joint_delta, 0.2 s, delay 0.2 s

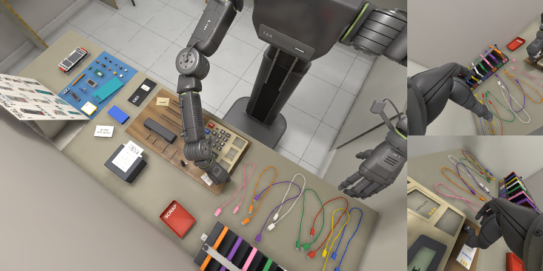R joints 61 7 -80 49 96 -51 -57, 559 51 880, -1 0 -100, 8 100 0, 14, tips 14 21 90, 14 58 92, 6 37 62, -8 33 55, -18 33 49. L joints 128 89 -107 131 79 -78 43, 424 333 1207, 0 0 -100, -100 0 0, 81, tips 13 10 103, 18 -89 104, 3 -90 105, -11 -90 102, -24 -88 86. Torso joints 830. Base. Camera 711 111 1738, -28 -23 -93, -58 81 -3

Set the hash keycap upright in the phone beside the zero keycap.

R497453515412512500452501t500500500i500500500m500500500r500500500l500500500 L500499500500500500501500 B500500500
